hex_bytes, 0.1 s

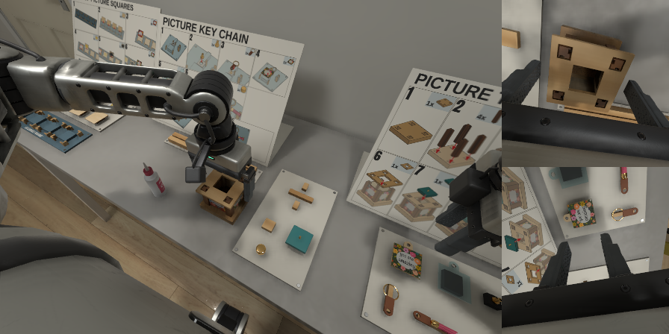R 294 320 139, -1 100 0, -49 0 -87, 40. L -58 393 282, 1 100 0, -87 1 49, 110. Base. Head 25 50. Camera 461, 0 77 64, 100 0 0

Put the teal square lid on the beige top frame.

800800800800800800A297FF8007EA800800800002800800800800800
